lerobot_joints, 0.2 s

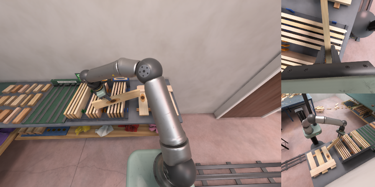R joints -16 46 50 85 133 -81 -35, 459 364 198, 10 -28 -96, -94 -34 0, 15. Torso joints 579. Base. Camera 11 148 738, 67 -2 -74, -3 -100 0
{"j1.pos": -15.6, "j2.pos": 46.0, "j3.pos": 50.4, "j4.pos": 84.8, "j5.pos": 132.7, "j6.pos": -80.7, "j7.pos": -34.6, "grip.pos": 14, "t1.pos": 578.5, "forward.pos": 0.0, "left.pos": 0.0, "turn_left.pos": 0.0}

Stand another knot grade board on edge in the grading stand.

{"j1.pos": -15.8, "j2.pos": 46.1, "j3.pos": 50.4, "j4.pos": 84.6, "j5.pos": 132.5, "j6.pos": -80.9, "j7.pos": -35.0, "grip.pos": 0, "t1.pos": 578.6, "forward.pos": 0.0, "left.pos": 0.0, "turn_left.pos": 0.0}
